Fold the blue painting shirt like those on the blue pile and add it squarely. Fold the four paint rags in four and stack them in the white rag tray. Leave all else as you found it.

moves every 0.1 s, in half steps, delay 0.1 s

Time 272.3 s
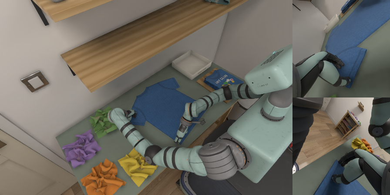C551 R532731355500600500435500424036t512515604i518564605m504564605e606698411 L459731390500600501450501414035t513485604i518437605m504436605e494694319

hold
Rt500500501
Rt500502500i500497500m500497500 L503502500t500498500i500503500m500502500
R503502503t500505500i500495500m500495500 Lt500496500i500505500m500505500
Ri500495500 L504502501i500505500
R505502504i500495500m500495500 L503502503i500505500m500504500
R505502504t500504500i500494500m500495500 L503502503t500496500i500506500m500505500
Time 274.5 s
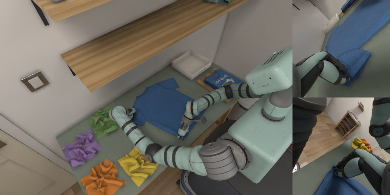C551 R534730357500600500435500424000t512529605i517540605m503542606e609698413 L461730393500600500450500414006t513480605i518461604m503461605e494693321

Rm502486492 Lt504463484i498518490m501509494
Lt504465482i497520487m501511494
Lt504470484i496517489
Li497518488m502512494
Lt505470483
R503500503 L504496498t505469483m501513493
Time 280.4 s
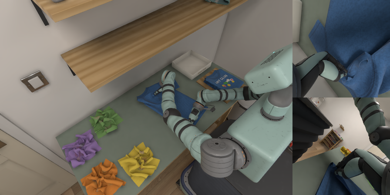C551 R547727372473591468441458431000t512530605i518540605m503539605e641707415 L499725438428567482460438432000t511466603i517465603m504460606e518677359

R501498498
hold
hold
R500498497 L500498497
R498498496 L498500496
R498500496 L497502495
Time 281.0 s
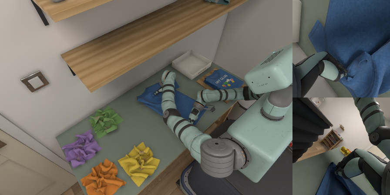C551 R547727372473591468441458431000t512530605i518540605m503539605e641707414 L499726438428567482460438432000t511466603i517465603m504460606e517678359

R498502496 L495504493
R497500495 L494504492
R497500495 L495502493
L497502495
R501500496 L497502495
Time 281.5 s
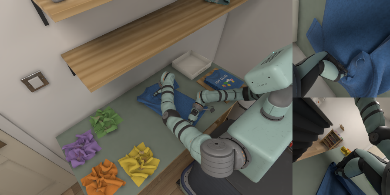C551 R546728372473591468441458431000t512530605i518540605m503539605e640707414 L497727437428567482460439432000t511466603i517465603m504460606e517679358

hold
hold
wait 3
R498498496 L500496494
hold
hold
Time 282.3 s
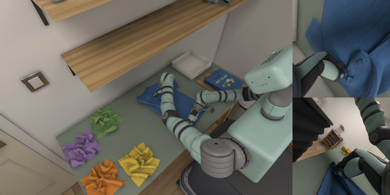C551 R546728371473591468441458431000t512530605i518540605m503539605e640707414 L497728436428567482460438432000t511466603i517465603m504460606e516679357

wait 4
Rt504533483i496479488m501491494 Lt505473485i497515490m501511492
Rt502517493i499496497m501502498 Lt503488494i500501498m500499497
Rt500497499i500512501m500512501 Lt502507500i501484502m500488500
Rt500490500i500518500m499515500 Lt501515502i500481503m500486500
Rt501487501i499518500m499516500 Lt501518502i499480501m501485499
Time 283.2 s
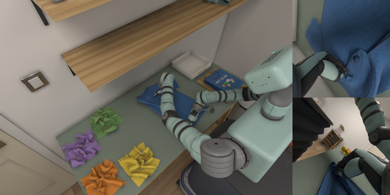C551 R546728371473591468441458431003t512531604i518546605m504547605e640707414 L497728436428567482460438432000t512467602i519457604m503453605e516679357

Ri499511500 Lt500511502i498483500m500487499
Rt500496500i500504500m500505500 Lt500504501i498486499m500493500
Ri500499500 Lm500499500
Rm500499500 L500496497t500499500i500493500
Ri500499500 Lm500502500
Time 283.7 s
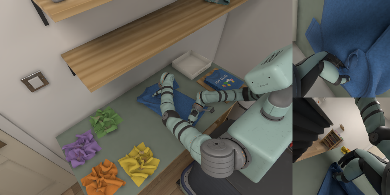C551 R546728371473591468441458431027t513520604i518559605m503559605e640707414 L497728436428567482460439432029t513481605i516439604m503439605e516679357

R500496497 L501496498i501495501m500502500
Li501496502
R501496498 Li501497502
R500494500 L501496496i501498502
Li501499501
L500496497
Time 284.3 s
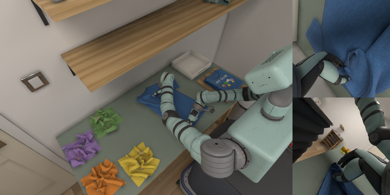C551 R546727371473591468441458431026t513520604i518558605m503558605e640707414 L497727436428567482460439432028t513480605i517438606m503441605e516679357

Li501500500
Li501500500
Li500501500
Li500501500
Li500501500
L500496497500500497500i500501500
R501496498 L501496498501498496500i500502500
R504496501504500498500 L503496500504498495500
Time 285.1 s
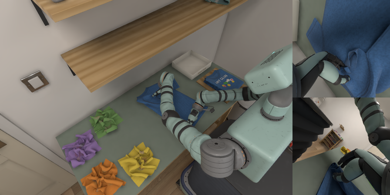C551 R546727371473591468441458431026t513520604i518558605m503558605e640707414 L497727436429568482459439432026t513480605i518440606m503442605e516679357

R506498502505500497500 L504494501505498494500
R506498502504500495500 L506494502508498491500
R506496505504500495500 L506494505509496489500
R509496508507500495500 L506496505509496489500
R511498509507500495500 L508496506507496488500
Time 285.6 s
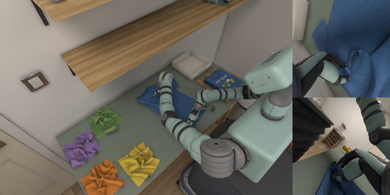C551 R548727373477593472439464429026t513520604i518558605m503558605e640705417 L498727438435575485457448426026t513480605i518442606m503442605e515679356

R509498508507500495500 L508494506507496488500
R509496508505500494500 L508494506509498489500
R511496509505500494500 L510494506509498489500
R511496512507500495500 L512494507509498489500
R511496512507500495500 L515494510509498489500
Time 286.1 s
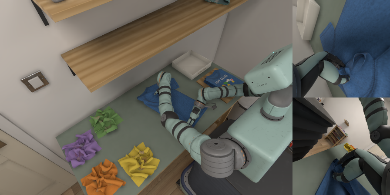C551 R550727377481596478438471427026t513520604i518558605m503558605e641702420 L501726441444582490454459422026t513480605i518442606m503442605e515680356

R514496512507500495500 L515492513509498489500
R515496513507498495500 L515492513509498489500
R515496513506500492500 L517492511511500491500
R516496516506500492500 L515490510511500491500
R516496516507500495500 L510490506509498489500
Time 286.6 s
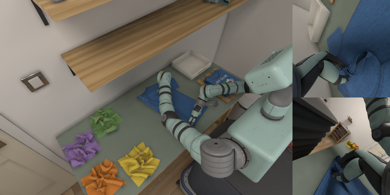C551 R555727381487598484436479426026t513520604i518558605m503558605e643698424 L505725446453588497451471418026t513480605i518442606m503442605e516680356

R516494518507500495500 L507488501509498489500
R516492521507502495500 L504486495506498490500
R516488524508504496500 L502482491502498488500
R515482528507504498500 L505478488502500488500
R514478536507504498500 L509474484503500487500
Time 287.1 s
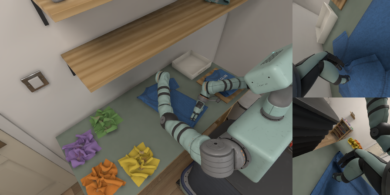C551 R559724389490599490434486426026t513520604i518558605m503558605e647693428 L507722445462593500450480416026t513480605i518442606m503442605e513682354

R515474538507506498500e514478514 L510470479503498487500e482504485
R513472540507506498500 L511470478502498488500e474500484
R511472543507504498500 L515472476502498488500e476500482
R511474546508504499500 L515476473502498488500
R511476546508506499500 L515478473502498488500
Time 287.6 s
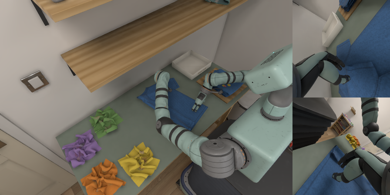C551 R562718401490600498431492429026t513520604i518558605m503558605e651686433 L511715440473596502450488414026t513480605i518442606m503442605e508684349

R510480547507506498500 L518482473502500488500
R509484552507504498500 L520488470501502490500
R509486557506504500500 L524490465499504492500
R510486563504506501500 L529492459499504492500
R510486569506506502500 L536492454499502492500
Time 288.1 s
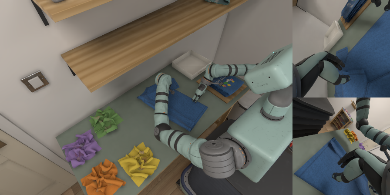C551 R565714417491600503427496432026t513520604i518558605m503558605e656679436 L518712431481598504447493415026t513480605i518442606m503442605e505689342

R509486573507506501500 L540492450499502492500
R506488573507506501500 L542492447499504492500
R501490574507506501500 L543494445499504492500
R498490571506506500500 L542494447498504493500
R493490567506506502500 L542494449498504493500
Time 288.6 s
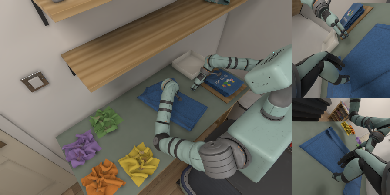C551 R565711439490599509423498436026t513520604i518558605m503558605e657675438 L530711418488599504445497417026t513480605i518442606m503442605e504695333

R487492562506506502500 L540496452499504492500e506522477
R482494556507506501500 L539496457499504492500
R476496548507506501500 L538498464498504493500
R468498541506504502500 L537500471497504495500
R465502541506504502500 L539502478498504496500
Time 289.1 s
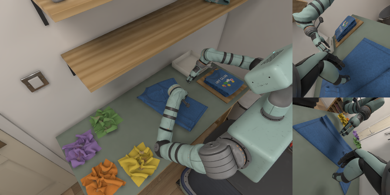C551 R559711454489598514420500439026t513520604i518558605m503558605e649674440 L541711407495600504442500419026t513480605i518442606m503442605e505700328

R462504542506506502500 L547504485498504496500
R462506539506506502500 L552506491497504497500
R461508538505506504500 L556508495497504497500
R461510538505506504500 L557508498500504497500e534512515
R460510535506504502500 L557510501500504497500e537514515
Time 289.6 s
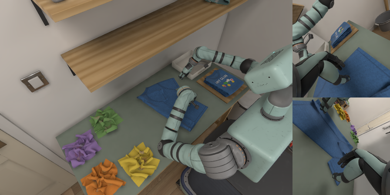C551 R548714466487598518417500444026t513520604i518558605m503558605e636675440 L556714406497600502439500421026t513480605i518442606m503442605e511703330

R463510532506504502500 L556512502497504497500e527504518
R467512527506506502500 L551512504497504497500e512492520
R469510521507506504500 L546512505500504497500e499486520
R475510518 L539512504500504497500e493484520
R477510515505504504500 L534512503e492482519
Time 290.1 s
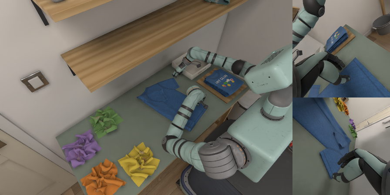C551 R539718474486597522415500447026t513520604i518558605m503558605e624674438 L569718408499600500436500423026t513480605i518442606m503442605e514701336

R480512512 L530512502e491482516
R482510509503500503500 L526512501e498488512
R485512506504500501500 L523512501e502494510
R486514501504500501500 L522512502e501492511
R489512501 L517512501e499492510
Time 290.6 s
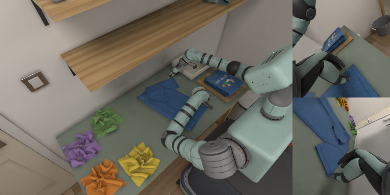C551 R534723477484596525415500447026t513520604i518558605m503558605e617674436 L576722409499600500436500424026t513480605i518442606m503442605e514698340

R491508498 L513510500e500494506
R495506496502500501500 L507506501
R498502496 L504502501
hold
hold
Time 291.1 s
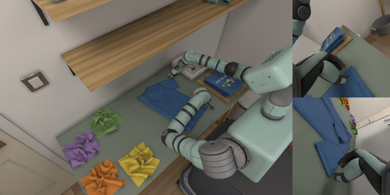C551 R533725477484595526415500447026t513520604i518558605m503558605e614675435 L578724410500600500435500424026t513480605i518442606m503442605e515697341

hold
hold
hold
R501494496
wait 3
R493488484t500497500i500503500m500503500
R482480469
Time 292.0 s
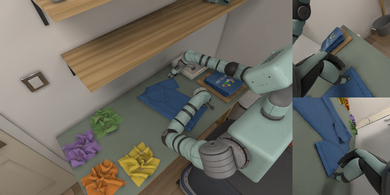C551 R532724476484595526415500447027t513519604i518559605m503559605e615675435 L578724410500600500435500424026t513480605i518442606m503442605e514697341

R471474457498496499500
R460474445497494497500
R450482435497496497500
R447492432497498497500
R447502435496496499500
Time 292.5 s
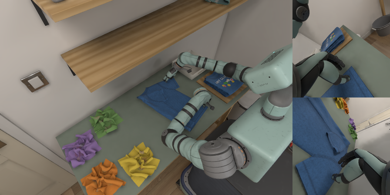C551 R521720461485596523417500445032t512517604i518561605m503561605e610675433 L578724410500600500435500424026t513480605i518442606m503442605e515697341

R451508443
R464510456
R474510468
R487506481
R496500492500498500500
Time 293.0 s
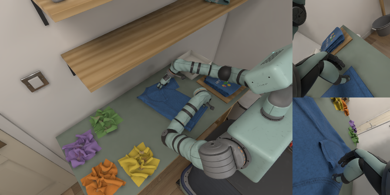C551 R511723450485597521417500444032t512517604i518561605m503561605e603676428 L578724410500600500435500424026t513480605i518442606m503442605e514697341

R503496497
R504494498500500500500
hold
R501498498
R501500496
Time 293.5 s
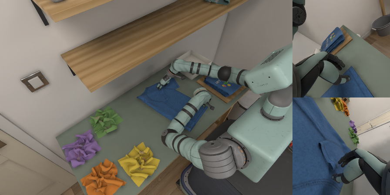C551 R512723450485597521418500443032t512517604i518561605m503561605e603676428 L578724410500600500435500424026t513480605i518442606m503442605e514697341

R501504496
R502510494
R502512491
R501514490
R499514492
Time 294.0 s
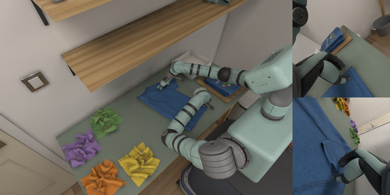C551 R512727449485597521418500443032t512517604i518561605m503561605e603677427 L578724410500600500435500424026t513480605i518442606m503442605e514697341

R501510493
R502506494
hold
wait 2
R501496496t500506500i500495500m500495500
R500496494
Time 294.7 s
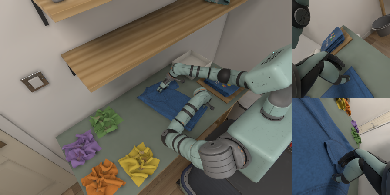C551 R512729448485597521418500443032t512517604i518561605m503561605e602679426 L578724410500600500435500424026t513480605i518442606m503442605e515697341

R498496496t500506500i500495500
R498496496t500505500i500495500m500495500
R500496494t500504500i500495500
R500496494t500504500i500495500m500495500
R500496494t500504500i500495500m500495500
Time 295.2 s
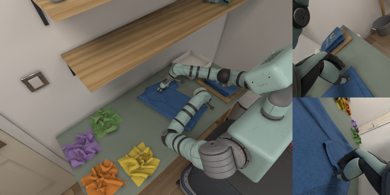C551 R511729448485597521418500443016t513525605i518553605m503554605e602678426 L578724410500600500435500424026t513480605i518442606m503442605e514697341

R500496494t500504500i500495500m500495500
R500496494t500505500i500495500m500495500
R498496493t500505500i500494500m500495500
Rt500505500i500494500m500495500
R500498494t500505500i500494499m500495500
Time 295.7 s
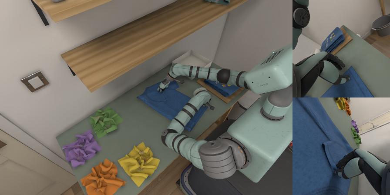C551 R510729447485597521418500443002t513531605i518546606m503546605e601678426 L578724410500600500435500424026t513480605i518442606m503442605e515697341

Rt500505500i500493498m500495500
Rt500506500m500495500
R501496498t500508499m500495500
Rt501511496i499494498m501497498
Rt503525490i497484493m501491495
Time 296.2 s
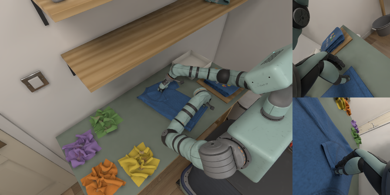C551 R510729447485597521418500443000t513533606i518543606m503541606e601678425 L578724410500600500435500424026t513480605i518442606m503442605e514697341

Rt505538480i496476487m502487492
Rt505540478i496474485m502486492
Ri495476486
hold
Ri496478486
